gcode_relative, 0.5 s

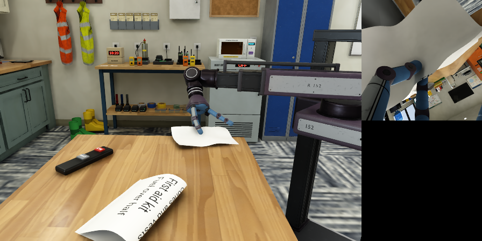R 453 -335 913, 40 60 -70, 8 74 67, 72, tips 0 -8 147, 99 57 126, -8 6 148. Camera 1148 289 1260, -65 -69 -31, -73 68 1

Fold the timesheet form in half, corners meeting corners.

G91 G1 X0.2 Y0.3 Z47.6 A0.0 B0.0 C0.0 S69.9
